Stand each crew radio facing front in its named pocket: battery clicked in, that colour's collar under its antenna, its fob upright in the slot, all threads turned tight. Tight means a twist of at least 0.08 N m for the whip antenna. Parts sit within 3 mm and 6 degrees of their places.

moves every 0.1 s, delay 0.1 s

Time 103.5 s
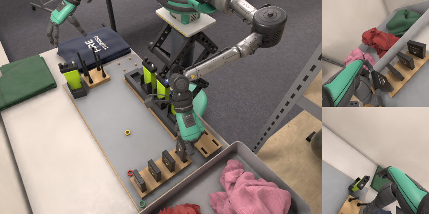C552 R409626426500600500419500442096t515488623i521606624m504606625r487607622l472604602e417593525 L517667334500600501475499597031t515484610i518422609m507456564r490459557l479459552e585598400

L494487511500544501500
L494486514500545501500t504471491r499499499e526511520
L492485517499545501500e521510517
L491483518499544501500e515507513
L490481520500544501500e507505507
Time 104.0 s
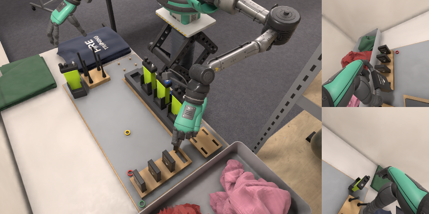C552 R409626426500600500419500442096t515488623i521606624m504606625r487607622l472604602e417593525 L513660341501600500551499586031t515484610i518422609m507455562r490458556l478459551e597602409

L489479521501545501500
L489479524501545501500
L490479525501545501500
L492480526501545500500
L493481526501545500500
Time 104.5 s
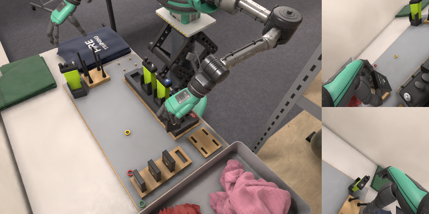C552 R409626426500600500419500442096t515488623i521606624m504606625r487607622l472604602e417593525 L508650352500600500597500524031t515484610i518422609m507455562r490458556l478459551e596602408

L495484525501545500500
L496486525501545501500
L498489524501544500500
L499491522501542500500
L500495517502537499500t505471491r500499500
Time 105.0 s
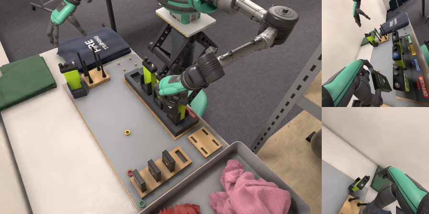C552 R409626426500600500419500442096t515488623i521606624m504606625r487607622l472604602e417593525 L506643364500600499586500448031t515484610i518422609m507455562r490458556l478459551e588597402

L501498513501530499500
L501501508501521499500
L501501505501513500500
L501501502
hold
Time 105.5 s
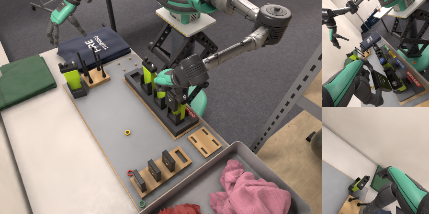C552 R409626426500600500419500442096t515488623i521606624m504606625r487607622l472604602e417593525 L506643369500600501558501418031t517484610i518422609m507455562r490457556l478459551e582595398

hold
hold
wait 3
L503501502500500499500
L506504503
L507507504500501499500
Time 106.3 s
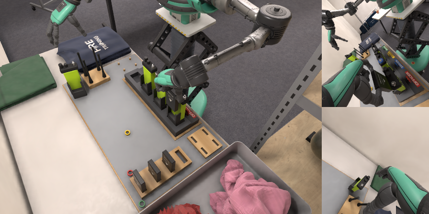C552 R409626426500600500419500442096t515488623i521606624m504606625r487607622l472604602e417593525 L508644369501600501558500418031t517484610i518422609m507455562r490457556l478459551e583595399

L505508503
L503509502
L502509501
L501508501499500500500
L500506500
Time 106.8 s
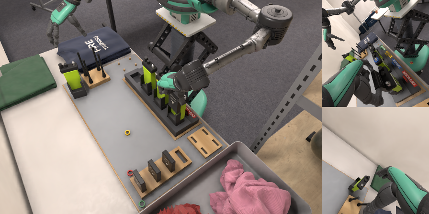C552 R409626426500600500419500442096t515488623i521606624m504606625r487607622l472604602e417593525 L509649370501600500557500418031t517484610i518422609m507455562r490457556l478459551e584596399

L500503500
hold
hold
L500504501
L501510501
L501517501499500501500
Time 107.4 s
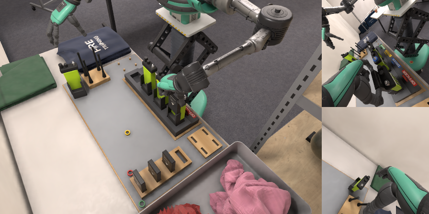C552 R409626426500600500419500442096t515488623i521606624m504606625r487607622l472604602e417593525 L509651370501600500557499418031t517484610i518422609m507455562r490457556l478459551e584596399

L501520500
L501519500
L501517500
L501517500
L501518500500500500500
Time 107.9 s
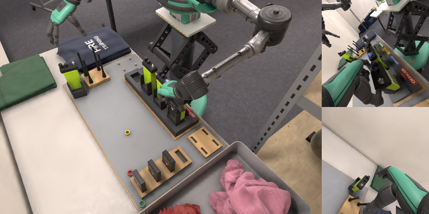C552 R409626427500600499419500442096t515488623i521606624m504606625r487607622l472604602e417593525 L509659371500600499557499418031t517484610i517422609m507455562r490457556l478459551e583597399

L501517499
L501514499
L502512500t501471492i503526489
hold
hold
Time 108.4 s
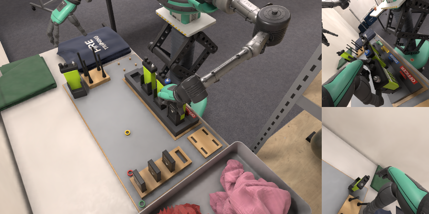C552 R409626427500600499419500442096t515488623i521606624m504606625r487607622l472604602e417593525 L509663371499600499557500418032t517485609i517422608m507455562r490457556l478459551e583597399

hold
L501505500500500499500t501478496i503520494
L501500500t500492499i501508499
L500499500500500500500t500501500i500500501
Lt500501502i500499500
Lt500501502i500498501
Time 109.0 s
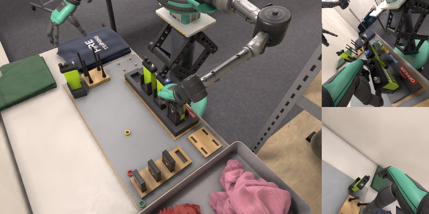C552 R409626426500600500419500442096t515488623i521606624m504606625r487607622l472604602e417593525 L509662371500600499557499418034t516487609i516422608m507455562r490457556l478459551e584597399

L501498500t499502505i499498503
L500492500t498505508i499494510m500501502r500501501l500501501
L500484500t499509512i499491513m500501506r500500503l501502503
L500480498500496500500t500505507i500494509r500502506l501502505
L499479494500489499500t499501503m500500506r500501503
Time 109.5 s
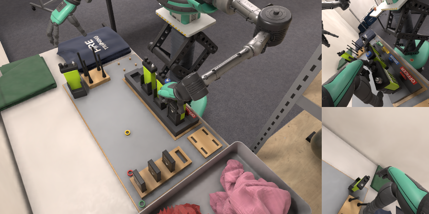C552 R409626426500600500419500442096t515488623i521606624m504606625r487607622l472604602e417593525 L509658371499600499557499418046t515495621i515412621m507456566r490458558l478460553e585597400

L498484486501478498500t499499500m500500506r500503504
L497489477502468498500t500500499r500502503l500500502
L496495471503460498500m500500503r500501503
L495498470503457499500t499500499r500500502l500500502
L495501471504456499500t499500500
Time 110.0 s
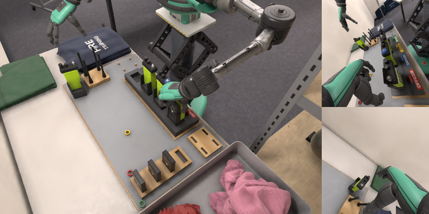C552 R409626426500600500419500442096t515488623i521606624m504606625r487607622l472604602e417593525 L508652361503600502590499457046t515495621i515412622m507456573r490461564l478461557e588597402

L494503473504455500500r500499501l501500502
L494506475503455500500r500499501
L494509477503456501500
L495510477503456502500e506503505
L495512477503455502500e503503503
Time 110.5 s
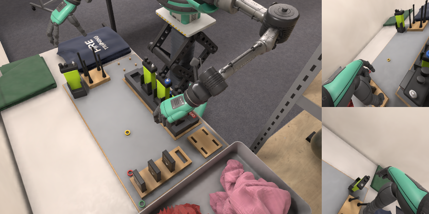C552 R409626426500600500419500442096t515488623i521606624m504606625r487607622l472604602e417593525 L505655347497599510594499534046t514494621i515412622m507456574r490460566l479461560e592598405

L495513477502455502500e499501500
L495512476502456503500e494498497
L497512474501456503500e489498493
L499510471501455503500t501500500
L501509473501455503500
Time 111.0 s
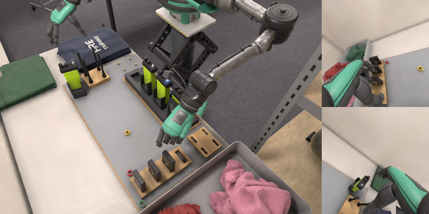C552 R409626426500600499419500442096t515488623i521606624m504606625r487607622l472604602e417593525 L503661334485599508542500591046t514494621i515412622m507456574r490460566l479461560e588598402

L503509476500455504500
L503510484499456503500t499500500
L503512491499458503500
L502511496499463502500
L501510499499470502500t501500500
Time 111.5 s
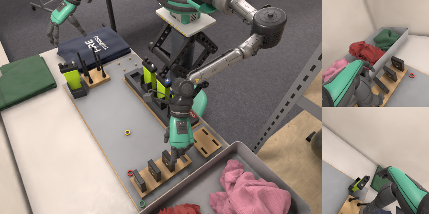C552 R409626426500600500419500442096t515488623i521606624m504606625r487607622l472604602e417593525 L505666325477597493467500594046t514494622i515412622m507456574r490460566l479461560e577597396

L500507500499479501500e482498493
L501504501499487500500
L501500500499493500500t499500500
L500501501
hold
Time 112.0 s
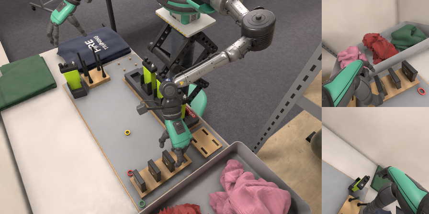C552 R409626426500600500419500442096t515488623i521606624m504606625r487607622l472604602e417593525 L505668324479596484442501581046t514494622i515412622m507456574r490460566l479461560e571597394

hold
hold
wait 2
L501503500
L501508500501500500500t501499498i500503496
L501514499t501495492i500505493
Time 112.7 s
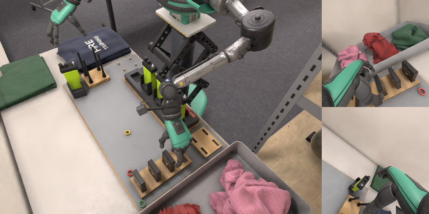C552 R409626426500600500419500442096t515488623i521606624m504606625r487607622l472604602e417593525 L505670324479597485442500581045t514494621i515413621m507456574r490460566l479461560e571597394

L501517499t501495491i500505492
L501514500t501495492i500504492
L500509501t501495493i501504493
L500505500t500500501i501505495
Li500502499
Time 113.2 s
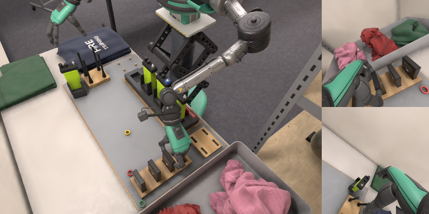C552 R409626426500600500419500442096t515488623i521606624m504606625r487607622l472604602e417593525 L505676324479597485442500581034t516487610i516420609m507456574r490460566l479461560e569599393

Lt500489499i501510499m500500499r500500499l500500499
Lt502475493i503519495m500500497r500500497l500500497
Lt503467488i504526490
Lt503469490m500500497r500500497l501500497
Lt503471490i505526489m500500497r500500497
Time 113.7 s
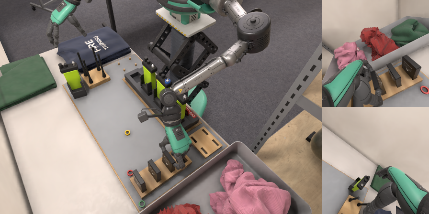C552 R409626426500600500419500442096t515488623i521606624m504606625r487607622l472604602e417593525 L505676324479597485442500581031t515485611i516422609m507456571r490460563l479461557e569599393

L500498501m500500497l501499498
L500492500m500500497r500500497l500500498
L500484500500501501500
L500479500500504501500m500500497r500499497l500500498
L500479502500510500500
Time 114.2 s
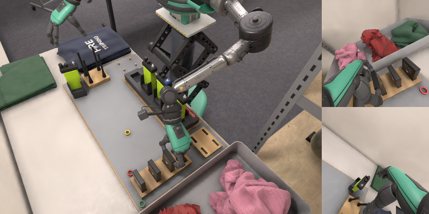C552 R409626426500600500419500442096t515488623i521606624m504606625r487607622l472604602e417593525 L505672324478597486444500583031t515484610i517422609m507456566r490460559l479461553e571598394

L500482507500522500500i504527488m500500497r500499498l500499498
L499486513500534500500
L498485520500541500500
L496482526499543501500t504472491m500499499r499499499l500499499
L494481532499544501500
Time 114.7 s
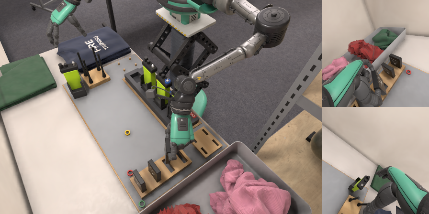C552 R409626426500600500419500442096t515488623i521606624m504606625r487607622l472604602e417593525 L504664332475597500498499600031t514484610i520422609m507456563r490459557l478459551e587598401

L493480536500545501500
L491480539500545501500t506472491r500499499l500499500
L490480540500545501500e511503510
L488480540500545500500e504503504
L486481540501545500500e495503498
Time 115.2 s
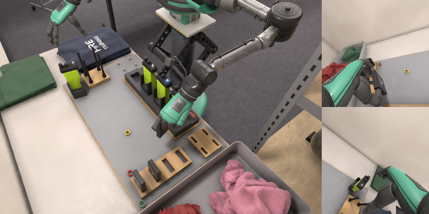C552 R409626426500600500419500442096t515488623i521606624m504606625r487607622l472604602e417593525 L499654352482597518570500572031t516484610i520422609m507455563r490457556l478458551e595599407

L485482540501545501500
L486484541501545501500
L490486541501545500500
L492486542501546500500
L494487541501545500500t505471492i501527487
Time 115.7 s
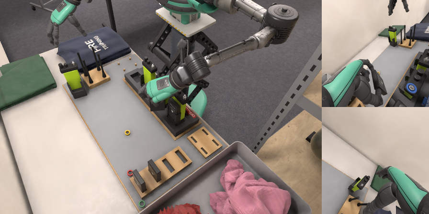C552 R409626426500600500419500442096t515488623i521606624m504606625r487607622l472604602e417593525 L493646373500597525600500500031t516484610i520422609m507455563r490457556l478458551e588597402

L496489539501545500500
L498492534501544500500
L499495529501543500500
L499498521501537499500
L499499514501530499500e473492489
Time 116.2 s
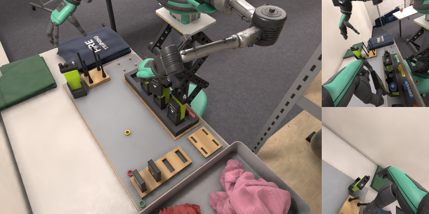C552 R409626426500600500419500442096t515488623i521606624m504606625r487607622l472604602e417593525 L493643388517597519573500432031t518485611i516423609m507455563r490457556l478458551e575594395

L500500507501521499500
L501499504500513500500
L501500502500506500500
hold
hold
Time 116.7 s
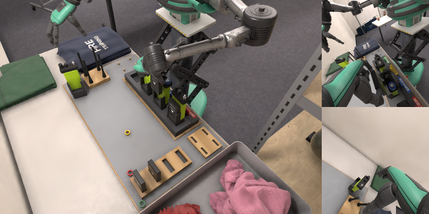C552 R409626426500600500419500442096t515488623i521606624m504606625r487607622l472604602e417593525 L493643390521597515557501418031t518485611i516423609m507455563r490457556l478458551e569592393

hold
Lt501471491i505526487
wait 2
L502503501501501499500
L504506503502502498500
L505509503503503498500
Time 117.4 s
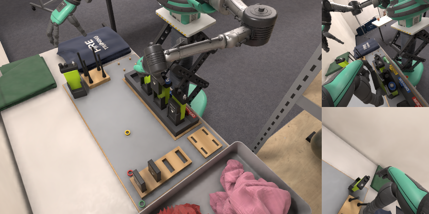C552 R409626426500600500419500442096t515488623i521606624m504606625r487607622l472604602e417593525 L493644390522596516556501417031t517485611i516423609m507455563r490457556l478458551e569593393

L505509503503503499500
L504510502
L502509501
L500508500
L500507500
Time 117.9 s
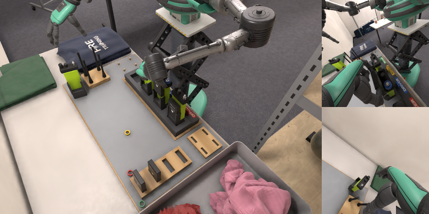C552 R409626426500600500419500442096t515488623i521606624m504606625r487607622l472604602e417593525 L495649391524595518553503416031t517485611i516423609m507455563r490457556l478458551e569594393

hold
hold
L500499501499500501500
Lt501471492
hold
